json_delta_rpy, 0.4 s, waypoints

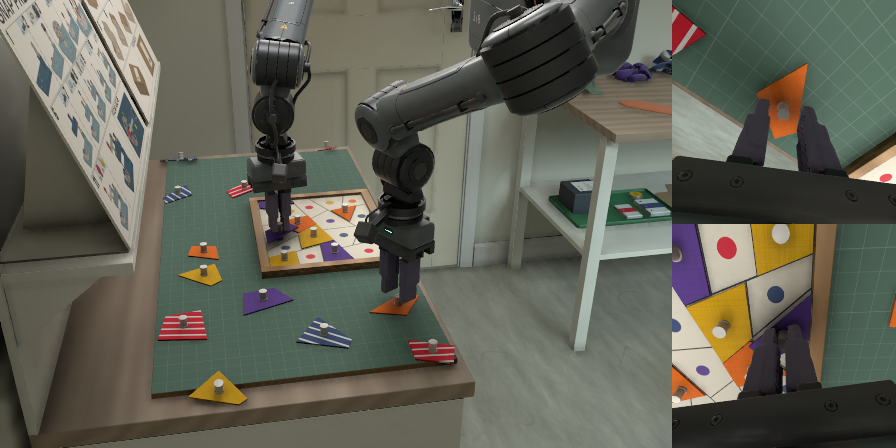R 472 30 900, 0 0 -100, 99 15 0, 11. L 313 277 891, 0 0 -100, 50 -86 0, 29. Base. Camera 574 1246 1499, -15 -88 -44, -99 17 -1

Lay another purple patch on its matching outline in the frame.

{"right": {"position": {"x": 0.9, "y": -0.4, "z": -11.4}, "grip": 0.00}, "left": {"position": {"x": 0.1, "y": -0.2, "z": -10.6}}}
